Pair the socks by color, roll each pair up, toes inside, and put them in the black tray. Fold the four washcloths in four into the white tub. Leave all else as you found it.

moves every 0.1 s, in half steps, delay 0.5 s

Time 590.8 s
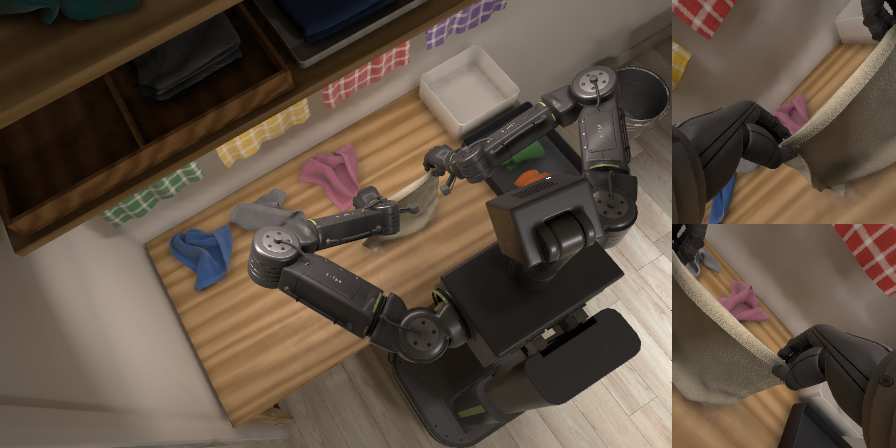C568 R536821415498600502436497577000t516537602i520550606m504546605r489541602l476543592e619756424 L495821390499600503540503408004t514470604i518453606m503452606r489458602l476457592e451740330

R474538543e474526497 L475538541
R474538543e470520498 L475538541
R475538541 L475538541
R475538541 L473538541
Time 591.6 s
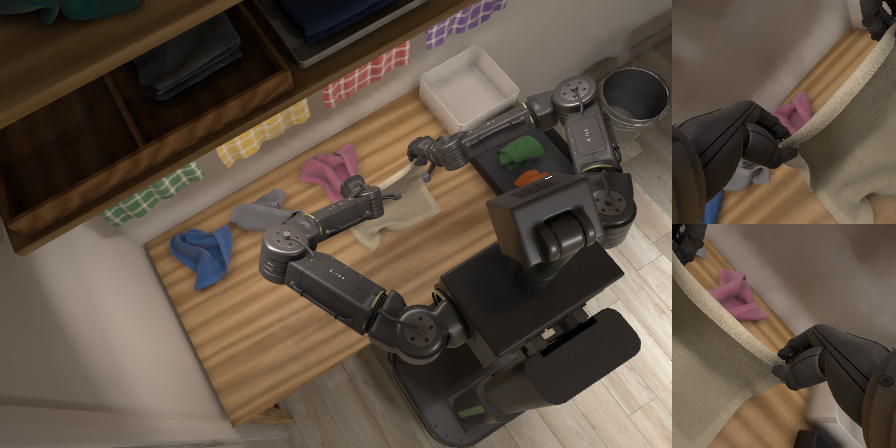C568 R526835430498600502436497577000t516537602i520550606m504546605r489541602l476543592e612763424 L486835405499600503540503408004t514470604i518453606m503452606r489458602l476457592e453751335

R489520521 L487518521
R495510511 L493508511
hold
hold
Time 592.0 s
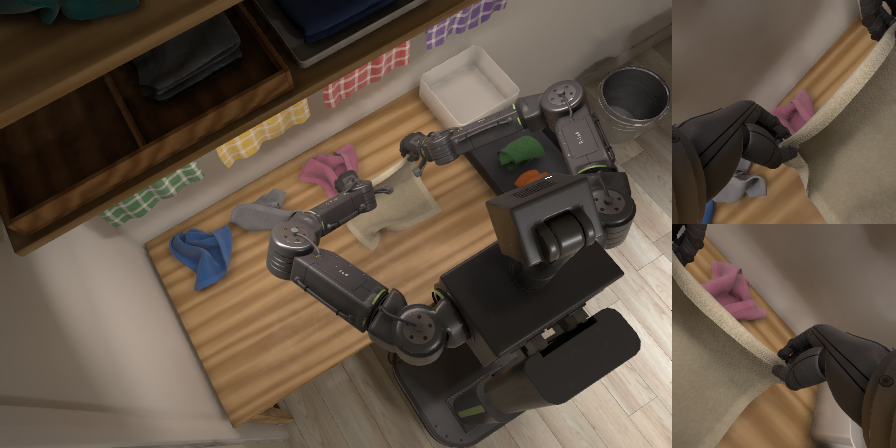C568 R522842438498600502436497577000t516537602i520550606m504546605r489541602l476543592e606766423 L481842413499600502540503408004t514470604i518453606m503452606r489458602l476457592e456756338

hold
hold
hold
L500500498
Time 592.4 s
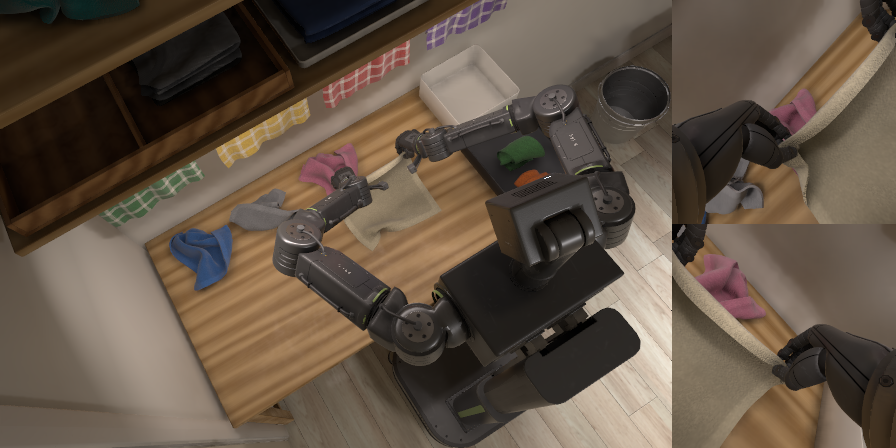C568 R519846442498600502436497577000t516537602i520550606m504546605r489541602l476543592e603769422 L479846417499600503540503408004t514470604i518453606m503452606r489458602l476457592e458759340

hold
hold
L500498498
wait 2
R507500507502500500500 L505498505
R512500516 L510500515502500500500
R519502527502500502500 L517500526e523506525
R524502535502500502500 L522502533504500502500e530506532
R525502539 L526502537
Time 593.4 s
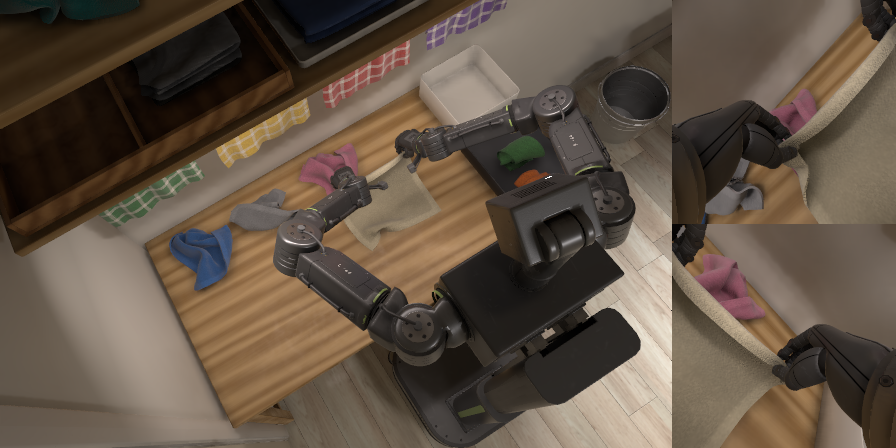C568 R519846442498600502436497577000t516537602i520550606m504546605r489541602l476543592e603769422 L479846417499600503540503408004t514470604i518453606m503452606r489458602l476457592e459759341

R527500542504500502500 L525502539504500502500
R526500537e512494501 L524500537
R522500533e506492503 L522500533504500500500
R517500526 L517500526
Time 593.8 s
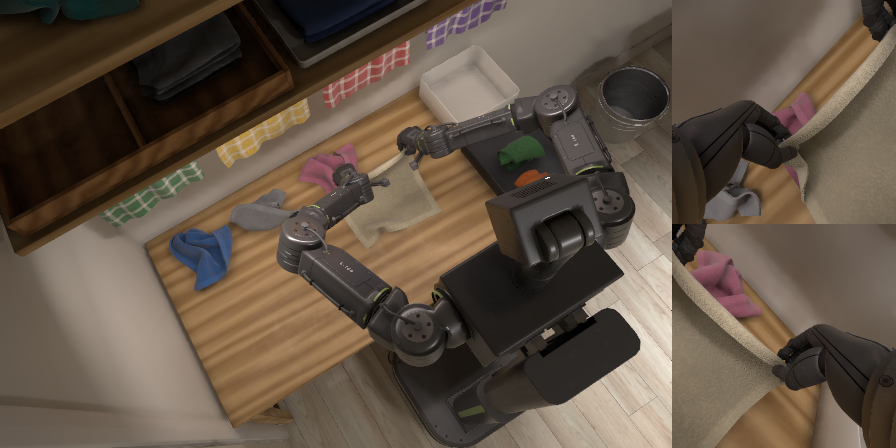C568 R521847445497600503436496577000t516537602i520550606m504546605r489541602l476543592e604769422 L480847421498600504540504408004t514470604i518453606m503452606r489458602l476457592e460759342

R514500520502500500500 L512500518
L507498509
L504498502
R502498498
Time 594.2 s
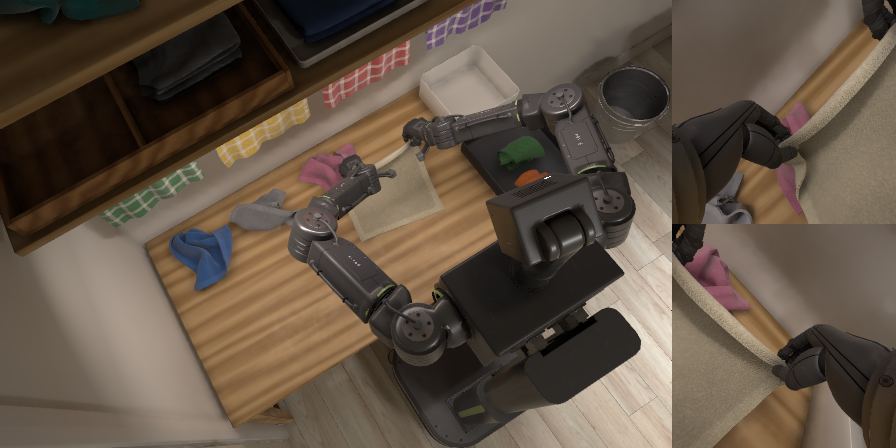C568 R525847453496600504436494577000t517537602i520550606m504546605r489541602l476543592e607768423 L484847428497600505540506409004t514470604i518453606m503452606r489458602l476457592e466761348

hold
R500498498
R500498496
R502498486500504500500 L499500494500502500500
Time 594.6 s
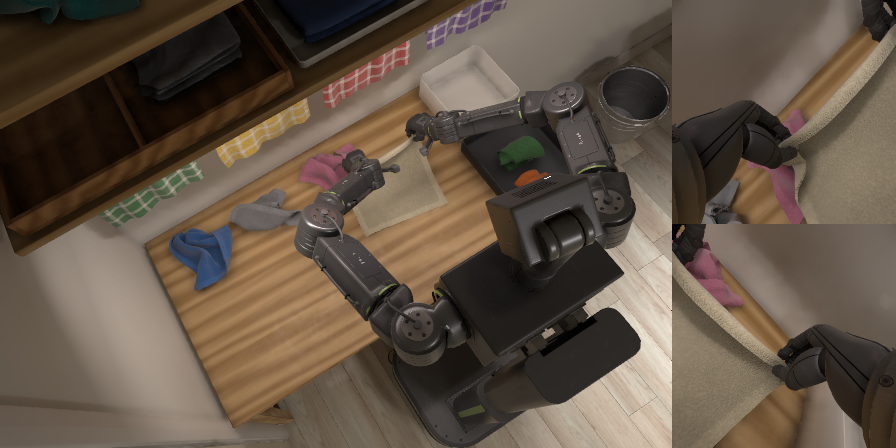C568 R527848456496600505436493577000t517537602i520550606m504546605r489541602l476543592e608767423 L486847432497600506540507409004t514470604i518452606m503452606r489458602l476457592e469762351

R505500474500510500500 L498500488500504500500
R509500459500516500500 L497500479500506500500
R512500449500520500500 L499500474500508500500
R517502444500524500500 L502502470500510500500
R517504444500522500500 L504504466500510500500
R517508444500516500500e507514495 L507508463500508500500
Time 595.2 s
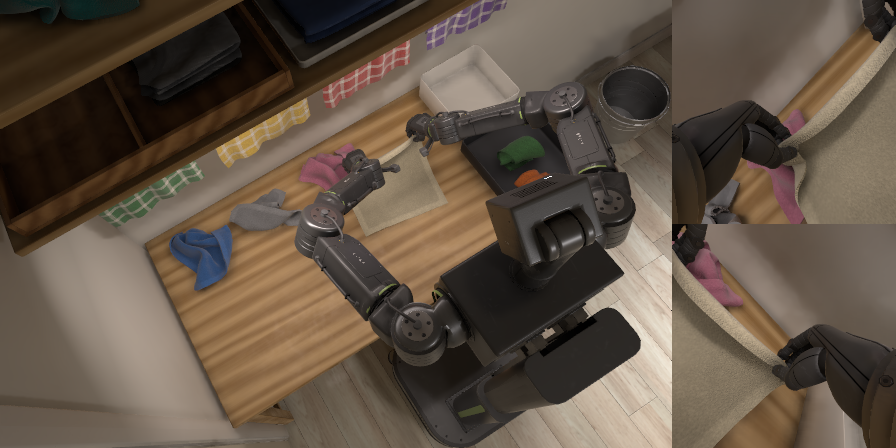C568 R527848455496600505437493577000t516537602i520550606m504546605r489541602l476543592e608767423 L486848431497600506539507408004t514470604i518452606m503452606r489458602l476457592e469762351

R519512446500510500500e507512495 L511512459
R521516446 L516516454
R521520448 L519520448e488514482
R523524448 L521524444e488514482
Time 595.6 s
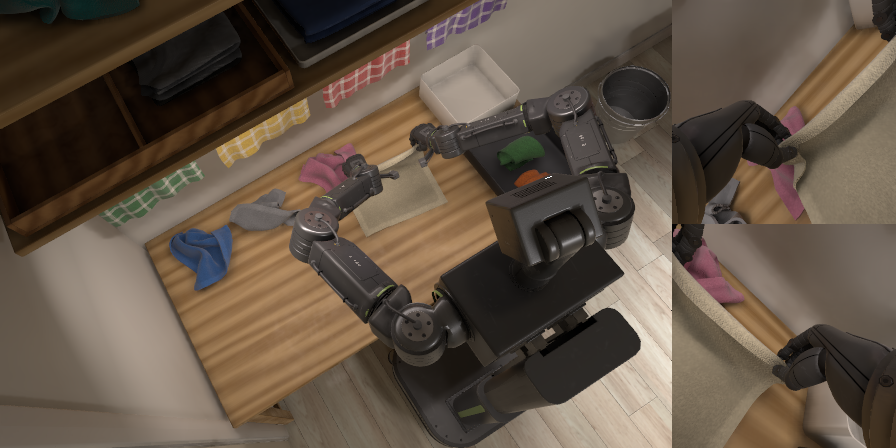C568 R529848447496600506447493585000t516537602i520550606m504546605r489541602l476543592e611770422 L486848427497600506535507407004t514470604i518452606m503452606r489458602l476457592e466762348

R520526450 L521526444500502500500
R521528448 L521526446
R520528450 L521528448
R520530450 L521530448
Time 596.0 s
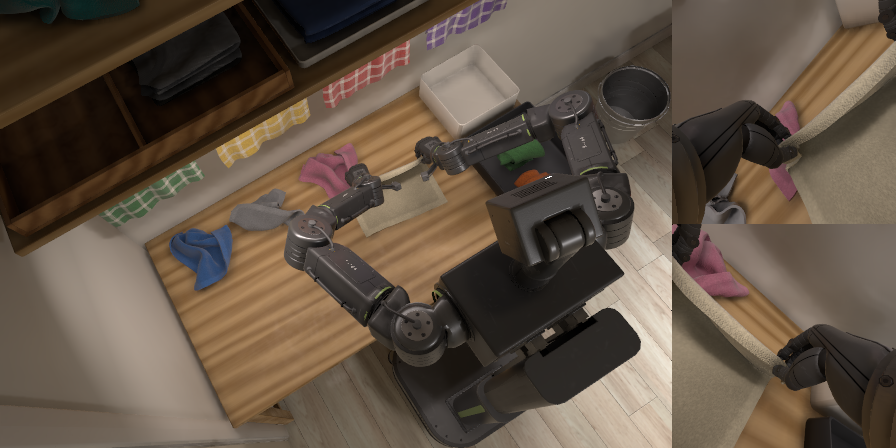C568 R533850438496600506452493588000t516537602i520550606m504546605r489541602l476543592e613773421 L489850421498600507532507406004t514470604i518452606m503452606r489458602l476457592e463763345

R520532452e501520490 L518530452
R517532460 L515528460
R512532467 L512526467
R509530479 L507520477
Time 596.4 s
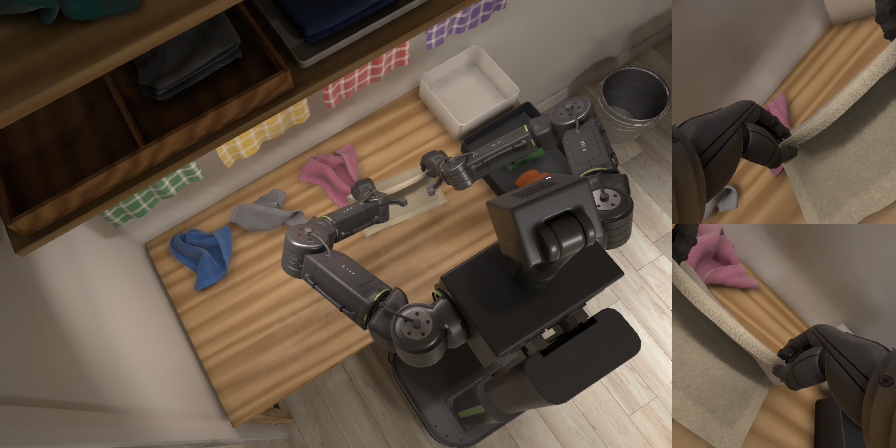C568 R536854431497600506452493588000t516537602i520550606m504546605r489541602l476543592e615776419 L492854412497600507532507405004t514470604i518452606m503452606r489458602l476457592e461766341

R506526485 L504516484e504508500
R503516492
hold
hold
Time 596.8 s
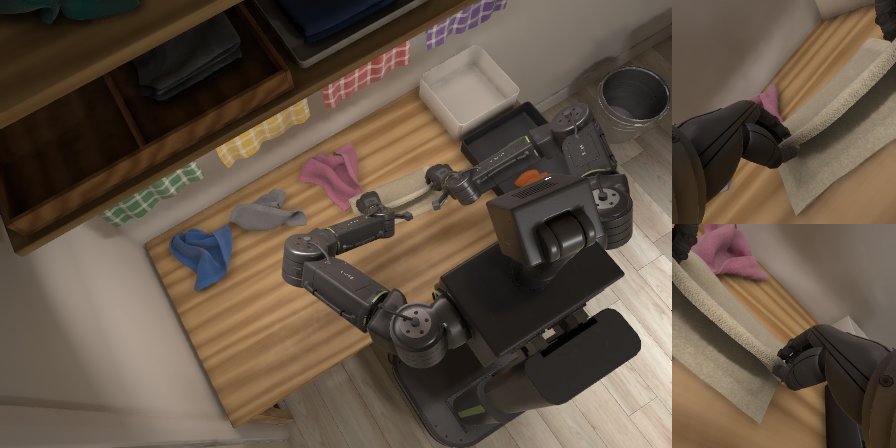C568 R540861422496600506452493588000t516537602i520550606m504546605r489541602l476543592e616780417 L496860404498600507532507405004t514470604i518452606m503452606r489458602l476457592e460771338

L500498498
R502498498
Lt500486495
R502498496t500517492i497484494m500495497r500503500l500503500 L501498494t500490497i499506498m501502499r500498500l500497500
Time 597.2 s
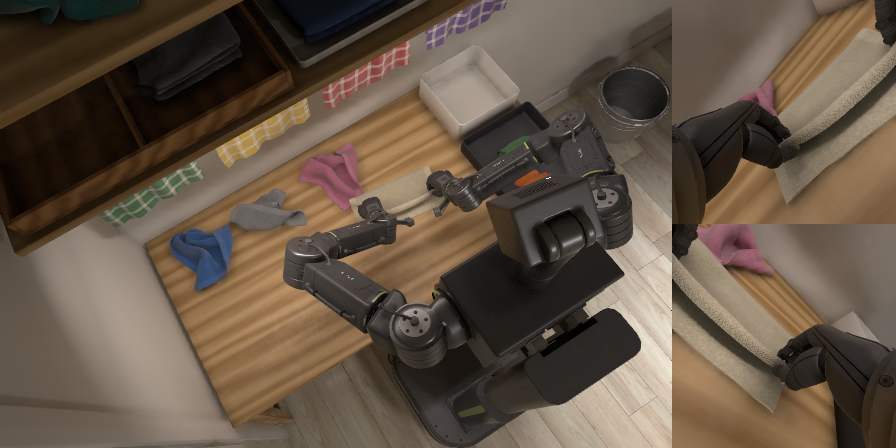C568 R540865420497600506452493588000t516537602i520550606m504546605r489541602l476543592e616783416 L497863401498600507532507405004t514470604i518452606m503452606r489458602l476457592e461773337

R505498493t498503499i497493497m499500499r500506500l500505500 L503496490t499497499i499501499m500500499r500494500l500495500
R505498489t497487502i498504499m499509500r500510500l500511500 L504496486t498507500i500492499m500492499r500487500l500485500
R505500489t496491503i498499499m499503500r500506500l500505500 L504496486t498502500i500498499m500497499r500493500l500493500
R505500489t496486502i499504499m500507500r500508500l500509500 L504496486t498507500i500493499m500493500r501492500l501492500
R505498489t498494501i499502500m500502500r500505500l501505500 L504496486t499504500i500497500m500497500
R505498489t500492500i500508500m500507500r500509500l500507500 L504496486t500508500i500492500m500492500r500491500l501492500
R505498489t501499500i500502500m500501500r500503500l500503500 L504496486t500503500i500498500m500498500r500497500l500496500
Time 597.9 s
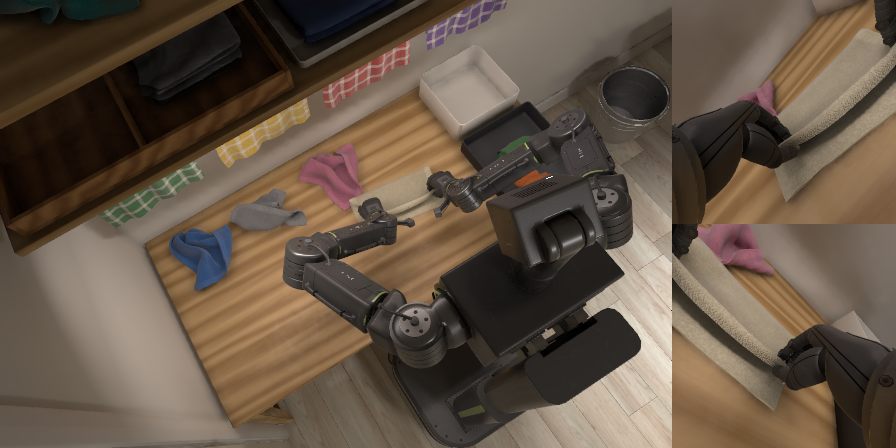C568 R541865419497600506452493588000t516537602i520551606m504547605r489544602l476545592e616784416 L497863401498600506531507405006t514470604i518451606m503452606r489456602l476455592e461773337

R505500489t501495500i500506500m500506500r500506500l500507500 L506496487t500507500i500494500m500494500r500493500l500493500
R505500489t500499500i500502500m500502500r500502500l500503500 L504496486t500503500i500498500m500498500r500498500l500497500
R505500489t500493500i500507500m500507500r500507500l500507500 L504496486t500507500i500493500m500493500r500493500l500493500
R505498489t500489500i500511500m500511500r500510500l500509500 L503496488t500511500i500489500m500489500r500489500l500489500
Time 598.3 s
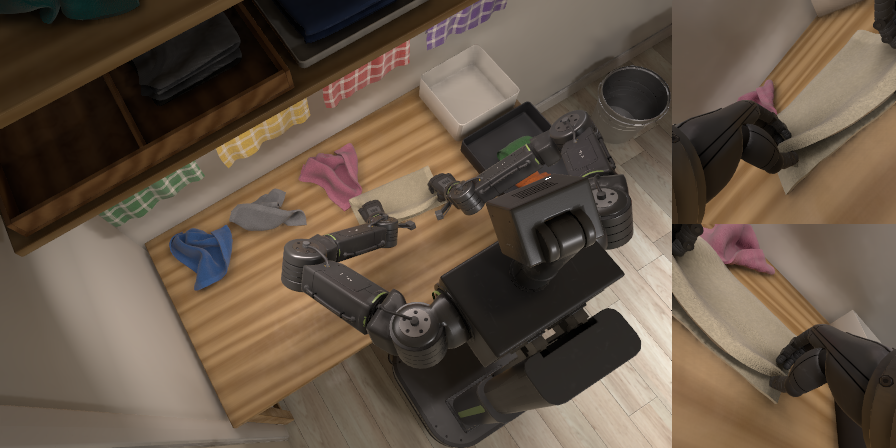C568 R542865418497600506452493588018t512523605i517554605m503555605r489554602l477556592e616784415 L497862399498600507532507405019t512476604i518445605m503445605r490445602l477444592e460773336

Rr500510500l501508500 Lm500490500l500492500
Rr500506500l501505499 Li500494500
Rl500503499 Ll500498499
R500498498 L500496498
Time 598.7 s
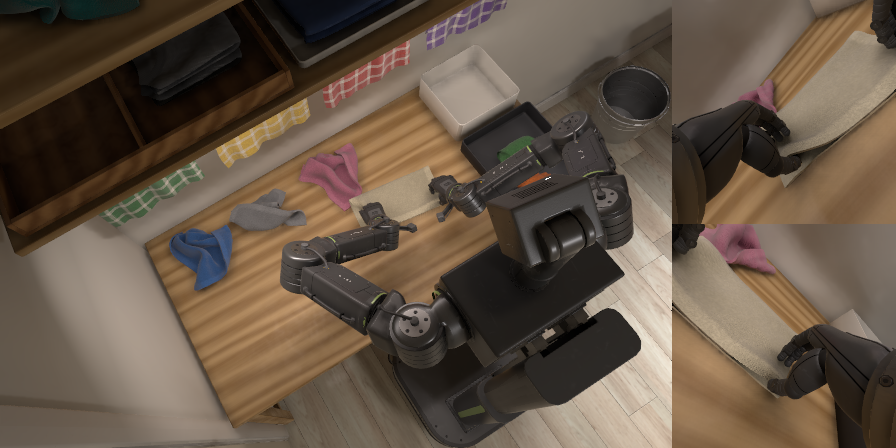C568 R543865416497600506452493588028t513519605i517560605m503560605r489560602l477562592e617784415 L498862397498600507532507405031t512483604i518439605m503439605r490438602l477436592e459773335

R500488498l500501500 L500488496
R502476496 L501474494
R503460494e505478511 L499460490e486472496
R503448492 L496450485e483464494
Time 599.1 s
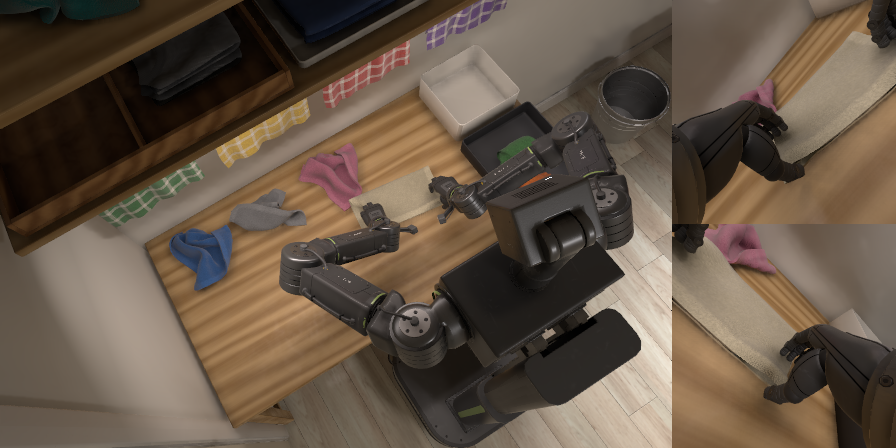C568 R543865415497600506452493588049t513509605i517570605m503570605r489571602l477571592e618785415 L498861396498600506532507405052t512493604i518428605m503428605r490427602l477427592e459773334

R505442491 L491448477e476460485
R507442489 L488450470
R508446485 L484458464
R510452483 L485466462e475486461
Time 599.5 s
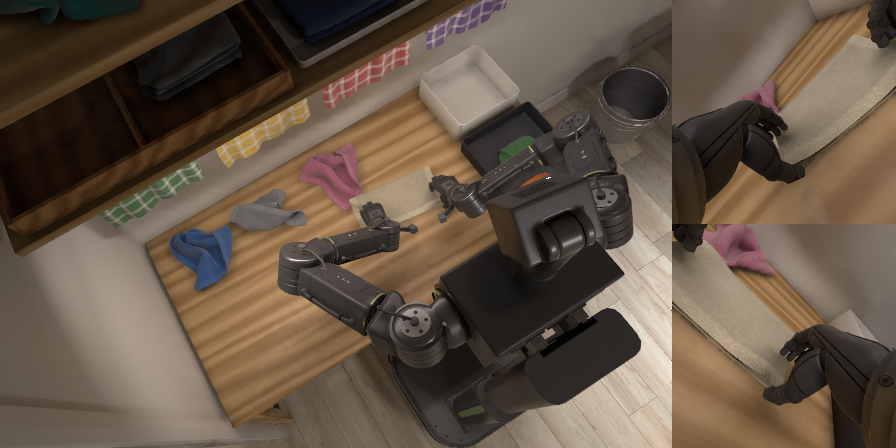C568 R543863415497600506452493588049t513508605i517570605m503571605r489571602l477573592e618784415 L498859395498600507531507405053t512494604i518428605m503428605r490427602l477425591e458772334

R508462483 L488476466e479500459
R508472485 L491484473e484504466
L494492483
R503492494
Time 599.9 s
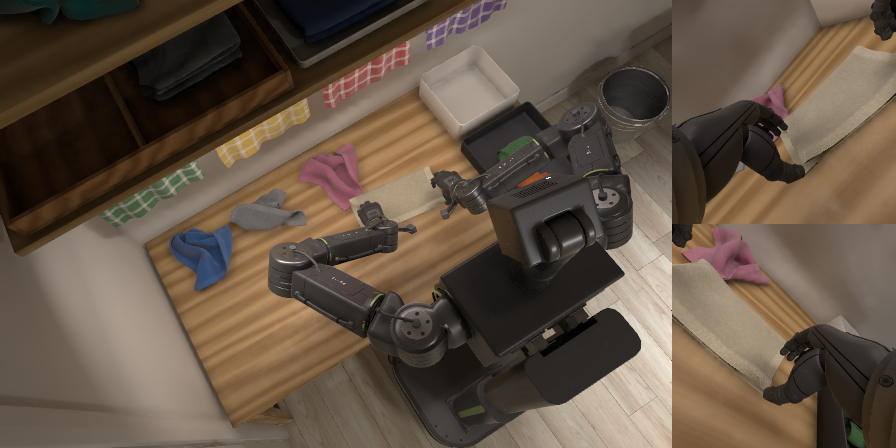C568 R544853413497600506452493588050t513508605i517570605m503571605r489571602l477573592e620779417 L497850391498600507531507405053t512494604i518428605m503428605r490427602l477425591e454766331

hold
hold
hold
hold
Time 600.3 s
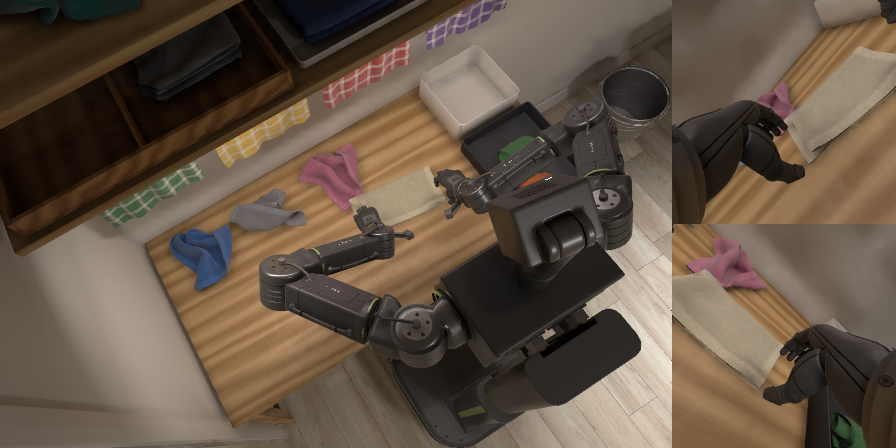C568 R546847411497600506452493588050t513508605i517570605m503571605r489571602l477573592e622777418 L495846386498600507532507405053t512494604i518428605m503428605r490427602l477425591e450764324

R489500493502498500500t500502500i500497500m500497500r500497500l500497500 L489496489t500496500i500503500m500503500r500503500l500504500
R475500487502496500500t500508500i500495500m500492500r500492500l500495500 L475494477t501496500i500502500m500501500r500505500l500505500
R460500479502492502500t500510500i500495500m500495500r500495500l500495500 L456492464t501491500i500505500m500502500
R449500473502490502500t500504500i500495500m500495500r500495500l500495500e449512502 L445490453t500499500i500501500m500500501
R441502471504490502500t500504500i500495500m500496500r500496500l500495500e439514501 L438488448500502500500t500495500i500504500m500502500e471488408
R437502470504490502500t500501500i500499500m501500500r500496500l500496500 L436488446t500502500i500501500m500503500e476488404
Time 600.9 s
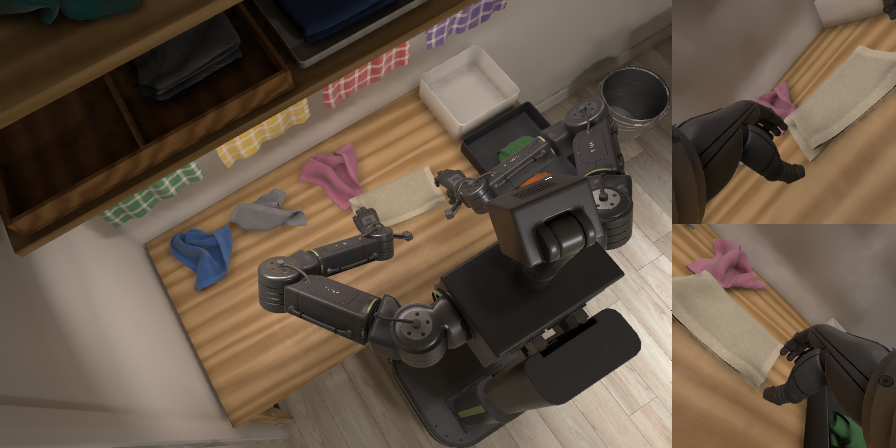C568 R546846410497600506452493588050t513508605i517570605m503571605r489571602l477573592e623777418 L494846386498600506532507405053t512494604i518428605m503428605r490427602l477425591e449765323

R437504472504490502500t501510498i500496499m500498499 L434488445500502500500e480486401
R437506474504488502500t500501500i500498500m500498500 L436488446500502500500m500501500e486486400
R436508476504488502500t500506499i500496500 L436488448
R438510476504488502500t499497500i500500501 L438488448500502500500
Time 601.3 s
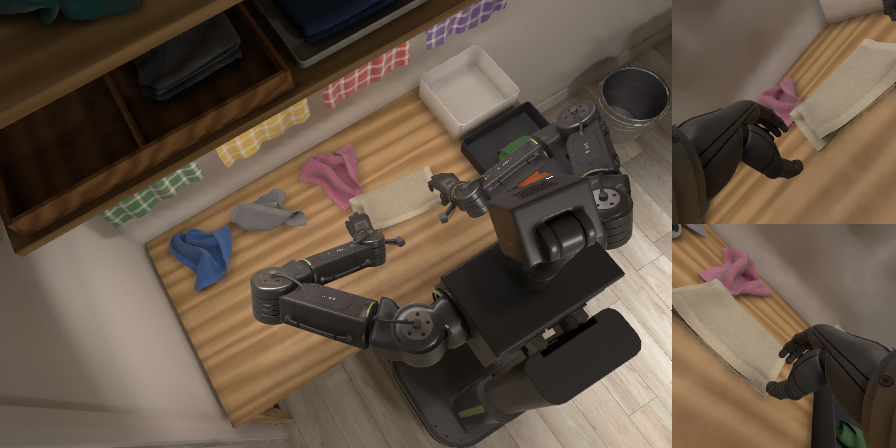C568 R540846408496600507449492586036t513516605i517565605m503564605r489565602l477566592e617779418 L488845380498600506531507405044t513487604i518432605m503430605r490432602l477430591e446762315

R438512478502488502500 L440488450
R438514480502488502500i500501500 L447488455
R440520482503488504500e445512485 L458490465
R442524483503490504500 L469492474
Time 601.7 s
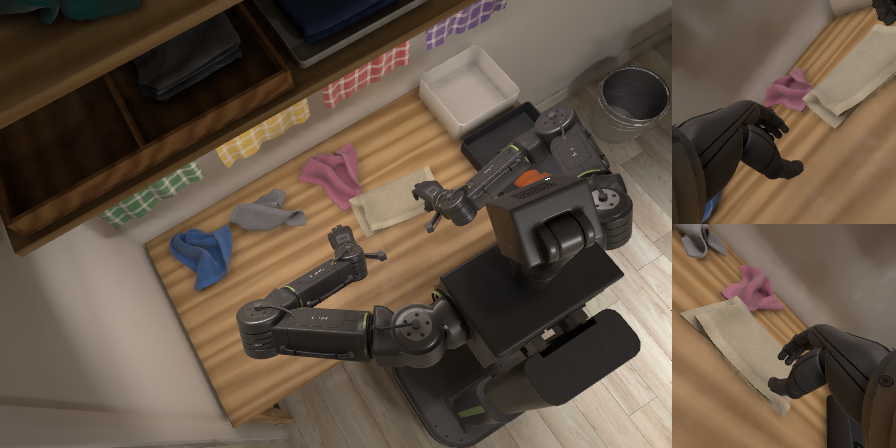C568 R529847403494599508444490582026t513522604i517560605m503561605r489561602l477563592e606781417 L477843371498600507530507405043t513489604i518433605m503432605r490432602l477430591e443760297

R445532485503490504500 L482496484
R451536488502490502500
R461542491502490502500
R473544493502490502500 L502498500500502500500
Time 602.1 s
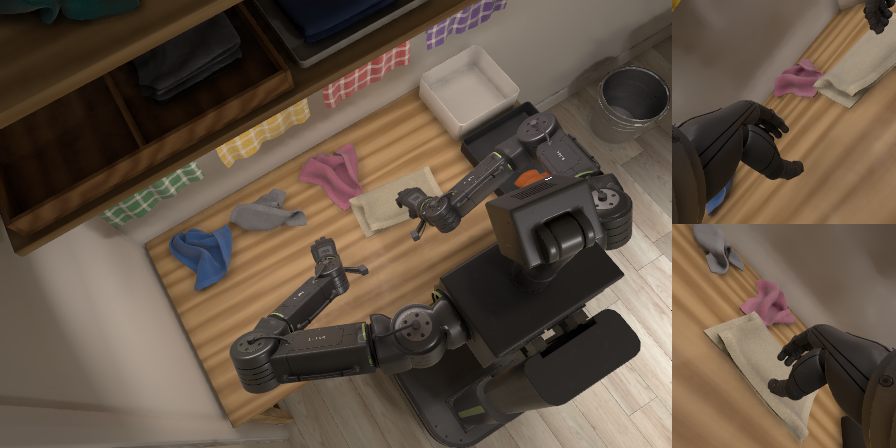C568 R517850399493599509438488578028t512519604i517560606m503560605r489561602l477563592e597785415 L466841362498600507529507405043t513489604i518433605m503432605r490432602l477430591e443757282

R485540494504492502500
R494532497502494502500
R498524498502496502500e493506491 L504498499
R502518500
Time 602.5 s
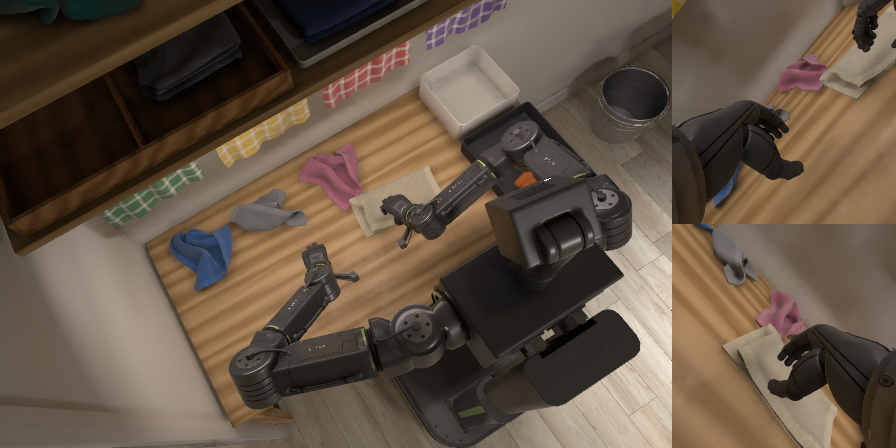C568 R508854396491599511434486574029t512519604i517560605m503560605r489561602l477563592e588787411 L462840359498600507529507405043t513489604i518433605m503432605r490432602l477430591e444755277

R502514498
R504512500
R502510498
R502510500t500502500i500497500m500497500r500497500l500497500
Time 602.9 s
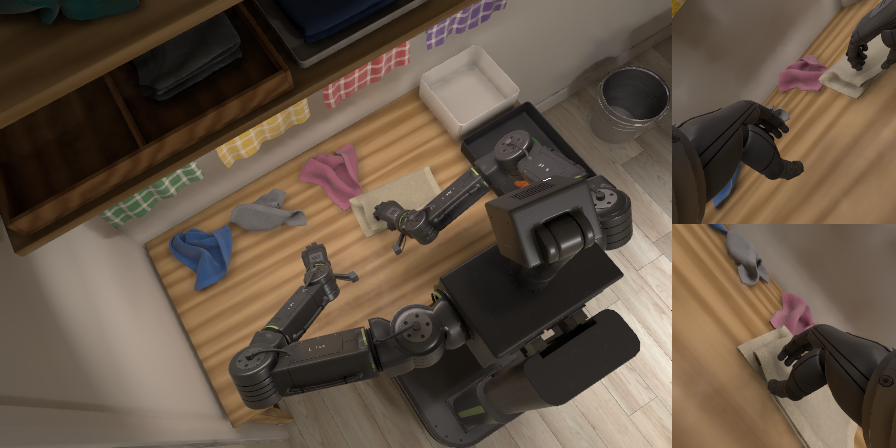C568 R503862395489599511430484570029t512519604i517560605m503560605r489561602l477563592e585791407 L462840359498600507528507404043t513489604i518433605m503432605r490432602l477430591e444755277

R500506502502500502500t501503500i500498500m500499500r500494500l500494500
R500504504t501512498i500493499m500497499r500494500l500494500
R498500504503500504500t500503500i500496500m500496500r500497500l500497500
R498498504505500507500t500503500m500498500r500497500l500497500
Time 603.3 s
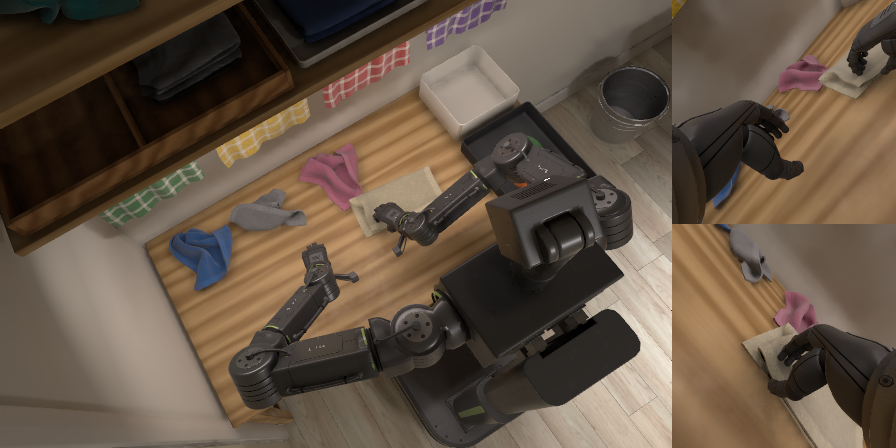C568 R503865395488599512430483569029t512519604i517560605m503560605r489561602l477563592e584792406 L462840359498600507528507404043t513489604i518433605m503432605r490432602l477430591e444755277

R498498504507500507500t501513496i500492498m500495499r500496500l500496500
R498500504509500509500t503526489i500485495m500492497r500496500l500496500
R498500504511500511500t503527487i499484494m500491497r500496500l500496500
R498498504514500514500t502519491i499487495m500493498r500497500l500497500
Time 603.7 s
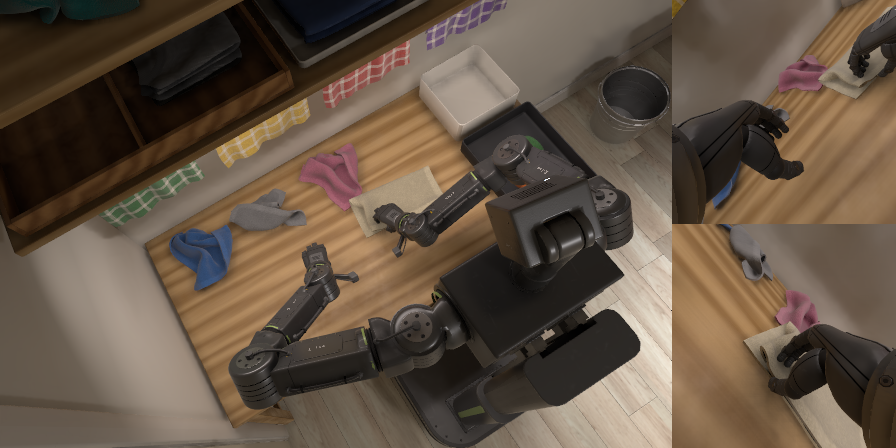C568 R502867396488598512430483569022t513523604i517557605m503558605r489556602l477557592e584793406 L462840359498600507528507404043t513489604i518433605m503432605r490432602l477430591e444755277

R497498506518500518500t502513493r500497500l500497500
R497498506520500521500t503514492i500485494m501494498r500497500l500497500
R498498504516500516500t503513493i500487495m501493498r500496500l500496500
hold
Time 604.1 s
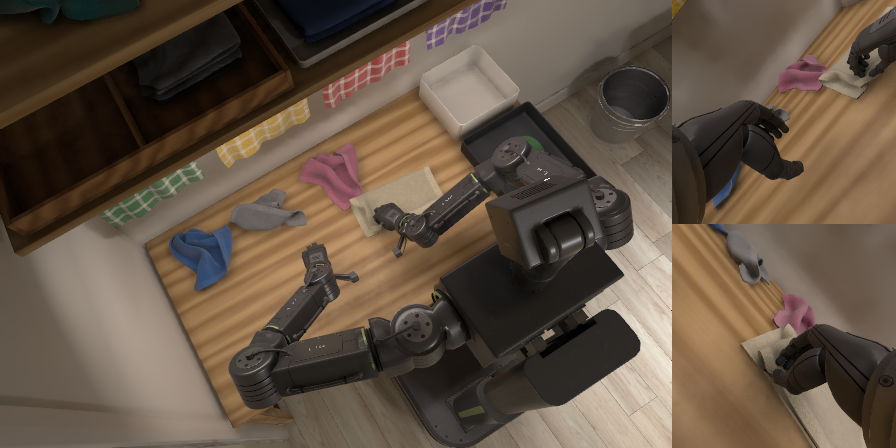C568 R501867396484597516430477568001t514537600i518549604m503552604r489551602l477553592e584794405 L462840359498600507528507404043t513489604i518433605m503432605r490432602l477430591e444755277

R502492500t503514492i499486494m500496499r500497500l500497500e506508497
R502486502t503515492i498485494m500495499r500497500e510504499
R502476502l501498500 Le500504496
R500468504i496491496m500494498r500498500l501498500
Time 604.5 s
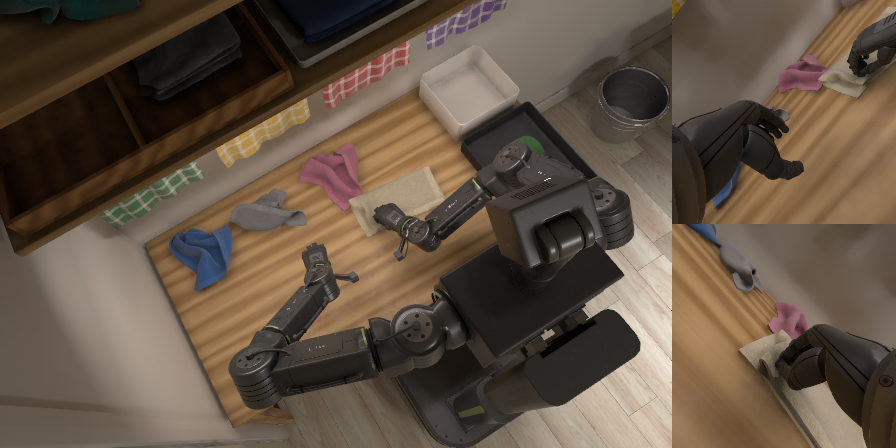C568 R500867398474593525433464565000t513544598i517546603m503546602r489548602l477549592e585797403 L462840359498600507528507404043t513489604i518433605m503432605r490432602l477430591e444755277

R500466504t500485508i498506503m500501502r500497500l500498500
R500468504t499487508i498503503m500499502r500496500l500495500
R500476504i498503503m500499502r500498500l500497500
Rt502499501i498496499m500498499r500502499l500501500
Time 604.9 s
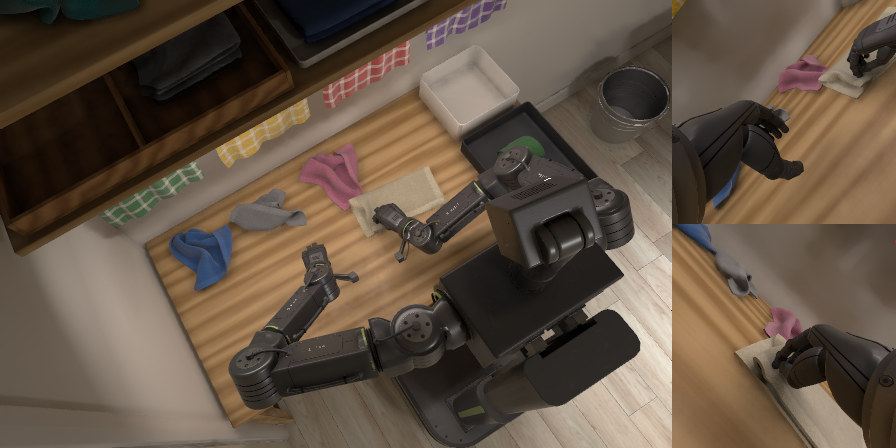C568 R500866398471591529435459564000t513548597i520540602m503544603r489544603l476545592e587798402 L462840359498600507528507404043t513489604i518433605m503432605r490432602l477430591e444755277

R502494500t503509495i498490495m501495497
Rt501500500i499494498m501498499r500502500
Rt500493502i500499500m500499500
Rt500492502i500499500 Lt502499500i500498500
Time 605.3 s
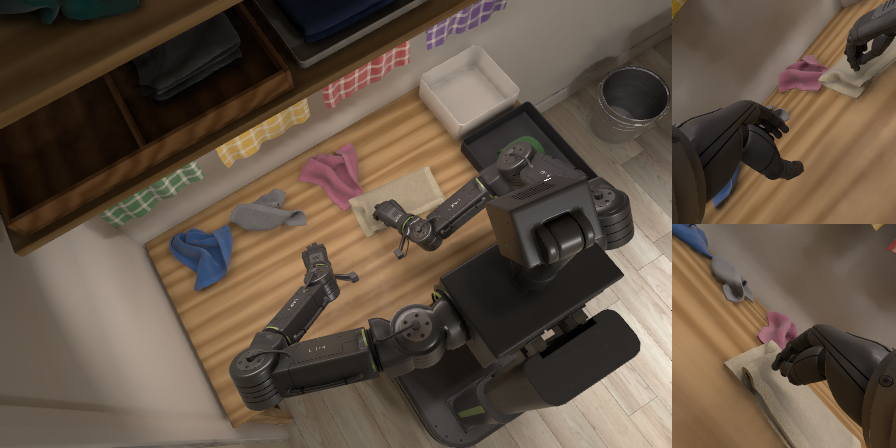C568 R499860399471591529435459564000t512547599i519542604m503542605r489540603l476542592e588797404 L462840359498600507528507404043t513489604i518433605m503432605r490432602l477430591e444756276

Rt499492502 Lt519491500i501490500m500493501r500498500
Rt499494501 Lt539471492i502472495m500477502r499486500l498495499
Ri501500500 Lt542453477i504459485m500458495r498469496l495485495
Lt523443465i503463481m500450480r496455484l493477490
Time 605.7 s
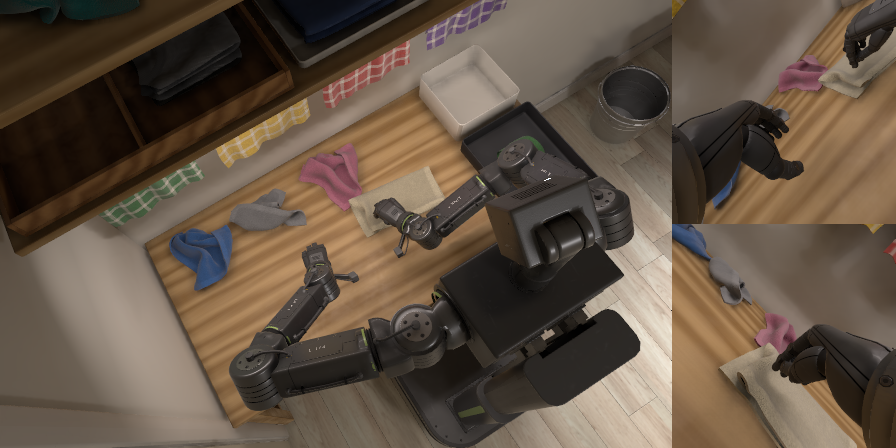C568 R499859399471591528435459564000t512548600i519542605m503542605r489542602l476543592e588796404 L462840359498600507528507404043t513489604i518433605m503432605r490432602l477430591e444756276

Lt496450465i503476482r497463481l493477486
Lt487469478i501489489m501483486r498480485l495483486
Rt498495501 Lt493490492i501496496m501495496
Ri501501500 Lt495500503i501504504m500512509r500503502l499497496
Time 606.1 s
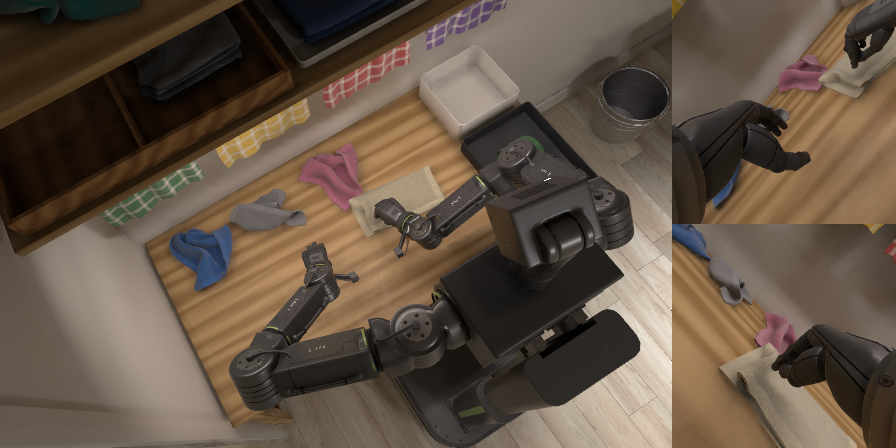C568 R499859399471591529435459564000t512545599i519541605m503540605r489542602l476543592e588796404 L462840359498600507528507404045t534479604i519420605m503423607r489428603l476429591e444756276

Lt493508511i502511510m500560518r502536518l501511509
Rt497495502 Lt487513514i502520516m501589490r505577504l507549512
Lt480515511i501517512m501571457r506580465l513568487
Rt497495501i501503501 Lm501533451r503548450l511552464
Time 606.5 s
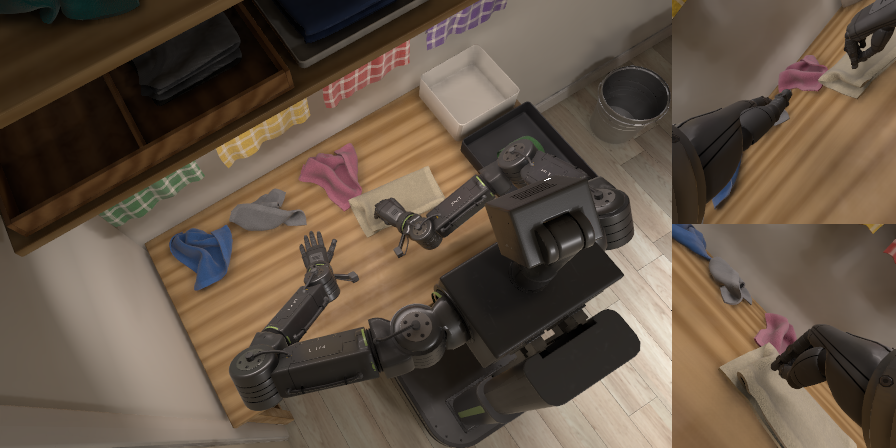C568 R499859399471591529435459564000t512544599i520541605m503540604r489542602l476543592e588796404 L462840359498600507528507404027t553417564i522382584m503374588r486381585l468402577e444756276

Lt491507502i500508504l508520465
Lt497502500i500506502r500500489l503501481
Rt496495501i501503501 Lt500502501m500500497r500499495
R502498500500498500500t496494502i502504501m500503501r500502500l500502500 L504500502500502500500t500501501
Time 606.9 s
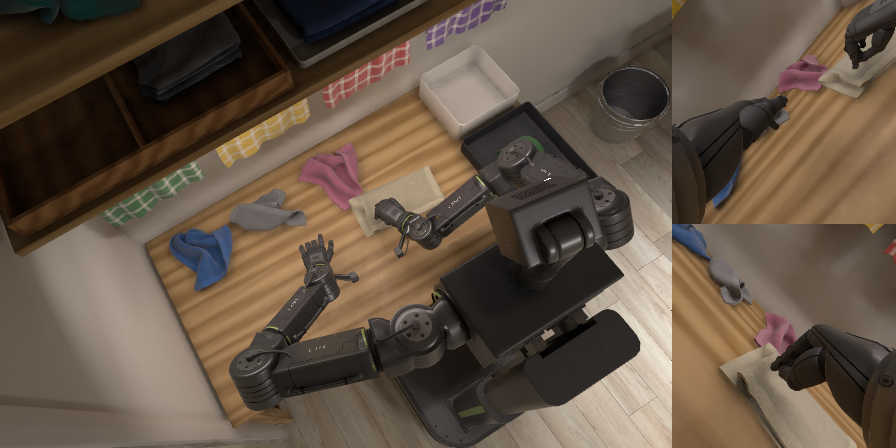C568 R499859399471591528435459564000t512543598i520540605m503539604r489542602l476543592e588796404 L462840359498600507528507404000t544423574i524392593m503434603r488422602l470417585e444756276

R504496500498490498500t496484503i503511502m499512502r500508501l499508501 L509506507502508500500t500501500l500500499
R506494503499482494500t496472503i502522503m499523503r500517501l499520501 L514512514506516499500
R509492505497472490500t496467503i503527503m499527502r500519500l500522500 L521518523508524499500
R511490505498466488500t499478501i500521501m501516499r500518499l501514499 L525524529510528497500
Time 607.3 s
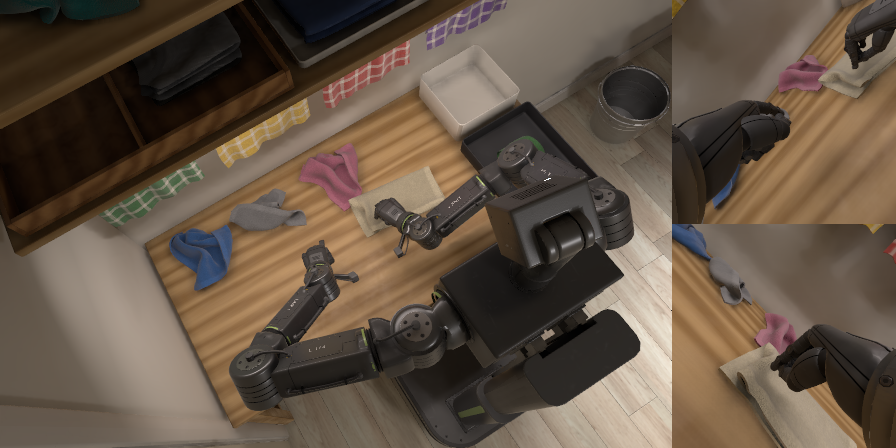C568 R499859399471591529435459564000t512543598i521540605m503539604r489542602l476543592e588796404 L462840359498600507528507404000t528433579i524406601m504467555r491469552l481469549e444756276

R513488506498462488500t501490501i500512500m501508499l502508499 L526526531510532497500
R514490504498462488500t502498501i498506499l501504499e514450536 L524528531510532497500
R514492504496462485500t502501501i498504499 L525528529510534499500
R514494504496462485500t502501501i498503498 L525530529512534498500
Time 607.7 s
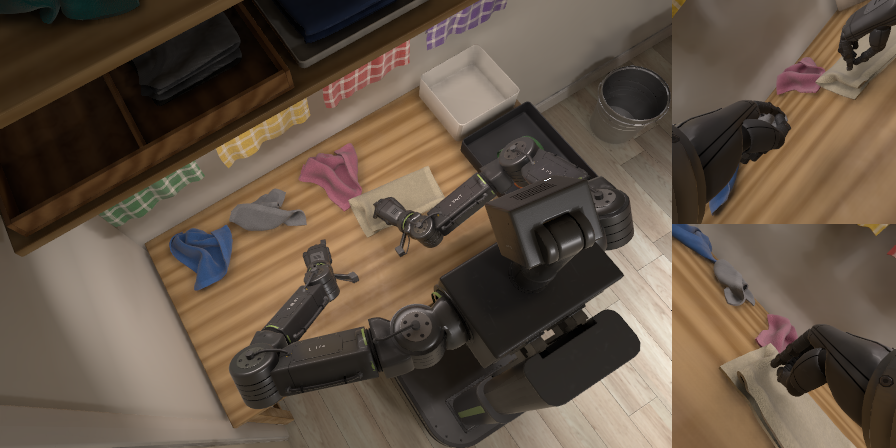C568 R499859399471592527432460562000t511537599i522545606m503545605r489547603l476549593e589795406 L462841359498600507526508404000t528434579i524408601m504467554r491469550l481468546e444756277

R514498504496460485500t501500501i498503498 L525532529512534498500
R514502502496460485500t501500501 L525532527510532497500
R512506501496460485500t501500501i499501498 L525532529510532497500
R510508501496462485500 L523534527510532497500
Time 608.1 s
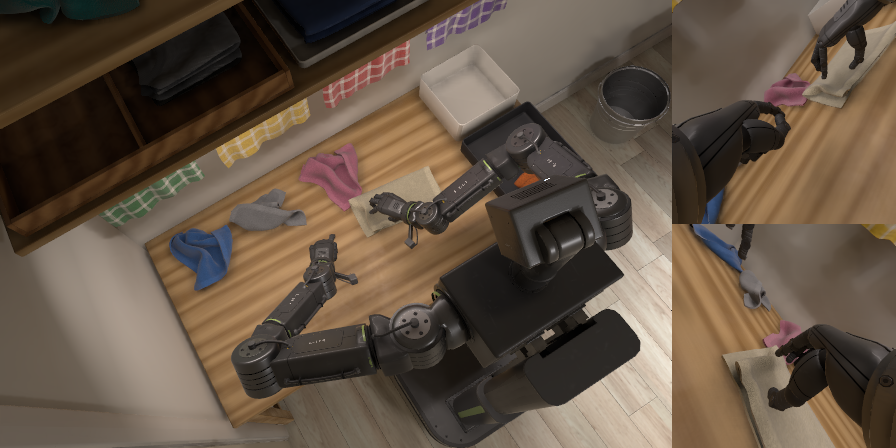C568 R501857400473594520417467545044t509510602i522566609m503567605r489568602l477569592e592788412 L466846366502599514507514401000t528434579i524408601m504467554r491469549l481469546e443759282

R508508501498462486500 L521536525512532498500
R506510499498462488500t501501501i499500500 L521536525512532498500
R504510499498460488500i499500500 L519538523512532499500
R504512499496460485500 L519540523510534499500
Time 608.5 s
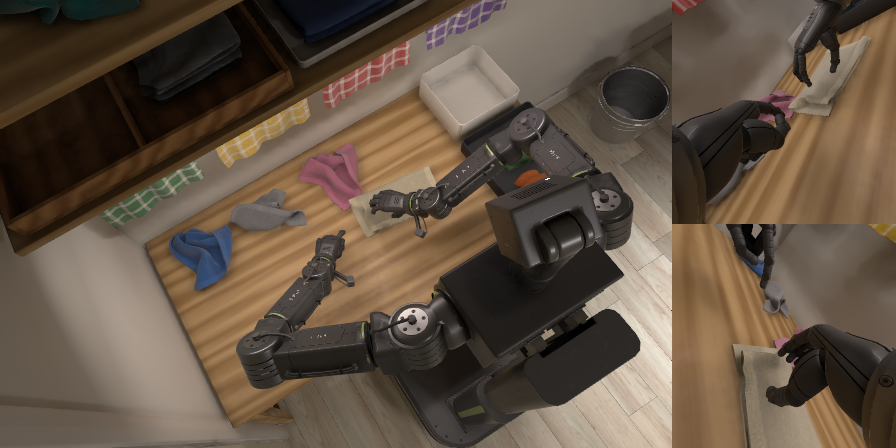C568 R503857400477597513407475527044t511510603i519568607m503567605r489568602l477570592e593780417 L470851371506598519489520403000t528434579i524408601m504467554r491469549l481469546e444765287

R502512500496462485500 L517540522510534499500
R502510502496464485500 L516540520510532497500
R502510500498466488500 L514538518510528497500
R502508500498468488500 L514534514510524497500
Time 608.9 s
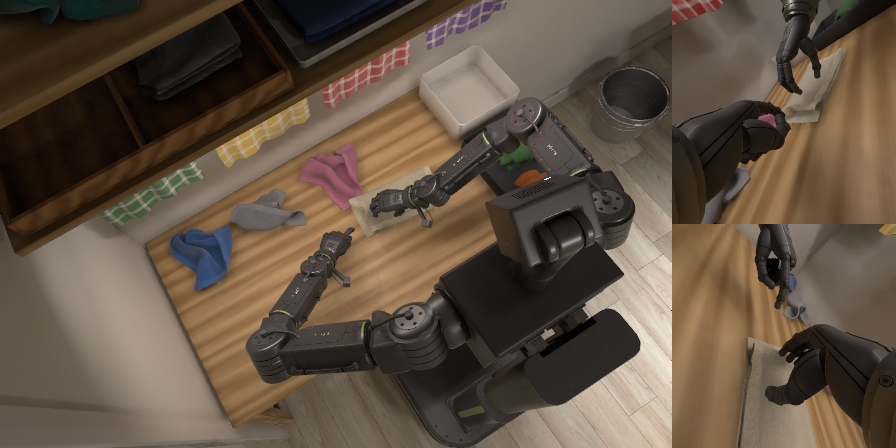C568 R504859400484598507402483504045t512510604i519568606m503567605r489568602l477570592e589772419 L474857376512596524470526408000t528434579i524408601m504467554r491469549l481469546e447775290

R502506500499474490500 L511526509508520499500
R502504500499482494500 L507520505506514501500
R502506498 L504516502502508500500
R502512498 L504514502
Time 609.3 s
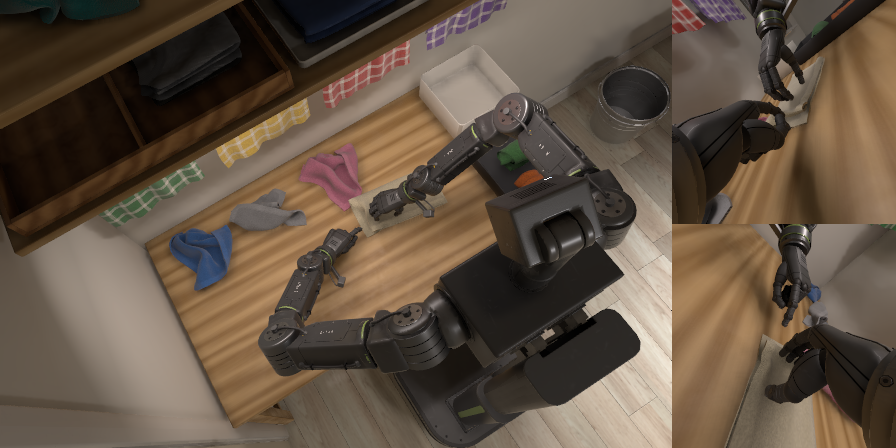C568 R505861400492600501403492478044t512511604i518568606m503567605r489568602l477570592e580765418 L477865381519594527451533419000t528434579i524408601m504467554r491469549l481469546e451784295

R502514498 L504512500
R502514498 L502512500
R502514498 L502510498
R502512498 L502510498
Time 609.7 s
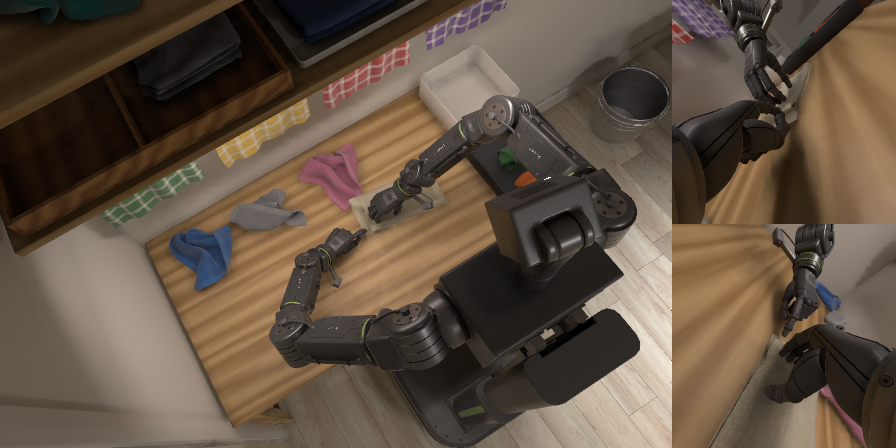C568 R505863401498600499407498463044t512511604i518568606m503567605r489568602l477570592e573762416 L479871383524593529441538428000t528434579i524408601m504467554r491469549l481469546e455790299

hold
Li500500501
hold
Li500502501
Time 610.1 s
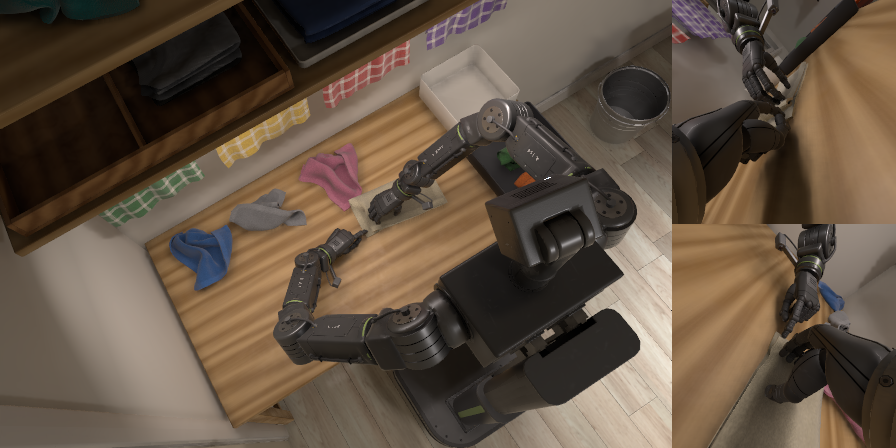C568 R505865401498600499408498461044t512511604i518568606m503567605r489568602l477570592e572764415 L479873383525593529440538429000t528434579i524408601m504467554r491469549l481469546e457792301

Ri500500499
Rt500499500
Li499503501
R504500500t500502500i500499500m500499500r500496500l500496500
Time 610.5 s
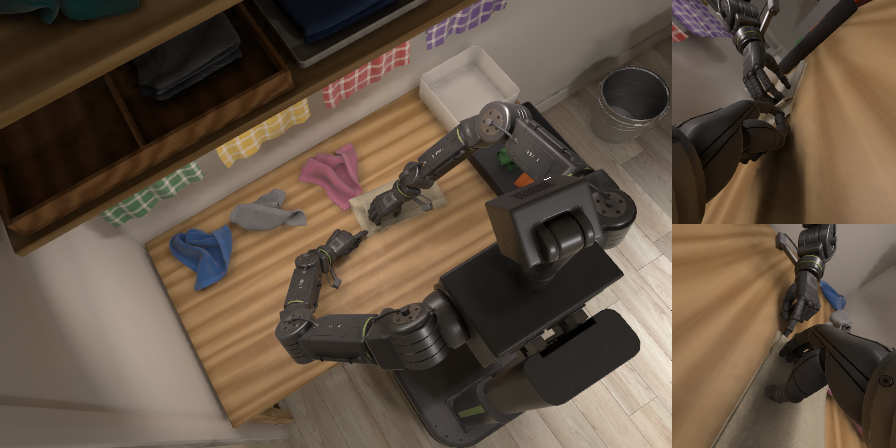C568 R505867400498600499408498461044t512511604i518568606m503567605r489568602l477570592e572765414 L479874383525593529440538429000t528434579i524406601m504467554r491469549l481469546e457793301

R506500501t501514498i500493500m500496499r500494500l500494500 Li499504501
R508500501t502525494i500487498m501493498
R510498501t503533489i499482497m501489498r500495500l500496500 Li500504502
R510498503t503526490i499484496m500489498r500494500l500495500
R510498503t501514495i500489498m500491499r500493500l500493500
R510500503t501510496i500489497m500493499r500493500l500492500
R510500503t501508497i500489497m500494499r500494500l500494500
